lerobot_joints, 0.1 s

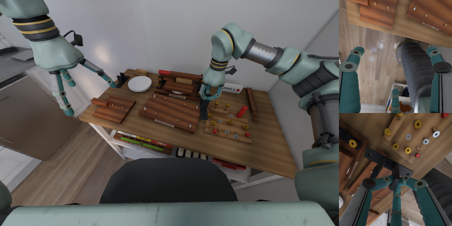R joints 94 38 -82 99 -129 125 29, 506 -188 187, 0 -1 -100, -98 18 0, 3, tips 0 -11 145, 5 7 143, -5 7 143. L joints 121 53 -88 115 -111 133 -47, 386 260 323, 0 -1 -100, 44 -90 0, 142, tips 0 82 147, 71 -41 147, -71 -41 147. Torso joints 383. Base. Camera 103 -1 553, 64 -1 -77, -1 -100 0
{"right_j1.pos": 94.3, "right_j2.pos": 37.5, "right_j3.pos": -81.9, "right_j4.pos": 99.3, "right_j5.pos": -129.1, "right_j6.pos": 124.7, "right_j7.pos": 28.9, "right_grip.pos": 2, "right_thumb_x.pos": 0.0, "right_thumb_y.pos": -11.2, "right_thumb_z.pos": 145.3, "right_index_x.pos": 5.1, "right_index_y.pos": 6.9, "right_index_z.pos": 142.9, "right_middle_x.pos": -5.1, "right_middle_y.pos": 7.2, "right_middle_z.pos": 142.8, "left_j1.pos": 120.5, "left_j2.pos": 53.1, "left_j3.pos": -87.8, "left_j4.pos": 114.7, "left_j5.pos": -110.7, "left_j6.pos": 133.5, "left_j7.pos": -47.3, "left_grip.pos": 100, "left_thumb_x.pos": 0.0, "left_thumb_y.pos": 82.0, "left_thumb_z.pos": 146.6, "left_index_x.pos": 71.1, "left_index_y.pos": -41.0, "left_index_z.pos": 146.5, "left_middle_x.pos": -71.1, "left_middle_y.pos": -41.0, "left_middle_z.pos": 146.5, "t1.pos": 383.2, "forward.pos": 0.0, "left.pos": 0.0, "turn_left.pos": 0.0}

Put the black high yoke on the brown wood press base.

{"right_j1.pos": 88.5, "right_j2.pos": 33.4, "right_j3.pos": -78.2, "right_j4.pos": 105.0, "right_j5.pos": -132.9, "right_j6.pos": 125.6, "right_j7.pos": 50.4, "right_grip.pos": 17, "right_thumb_x.pos": 0.0, "right_thumb_y.pos": 17.1, "right_thumb_z.pos": 125.9, "right_index_x.pos": -18.9, "right_index_y.pos": -11.1, "right_index_z.pos": 119.9, "right_middle_x.pos": 18.9, "right_middle_y.pos": -10.9, "right_middle_z.pos": 119.9, "left_j1.pos": 120.6, "left_j2.pos": 53.1, "left_j3.pos": -87.8, "left_j4.pos": 114.8, "left_j5.pos": -110.8, "left_j6.pos": 133.6, "left_j7.pos": -47.3, "left_grip.pos": 100, "left_thumb_x.pos": 0.0, "left_thumb_y.pos": 82.0, "left_thumb_z.pos": 146.6, "left_index_x.pos": 71.1, "left_index_y.pos": -41.0, "left_index_z.pos": 146.5, "left_middle_x.pos": -71.1, "left_middle_y.pos": -41.0, "left_middle_z.pos": 146.5, "t1.pos": 383.2, "forward.pos": 0.0, "left.pos": 0.0, "turn_left.pos": 0.0}
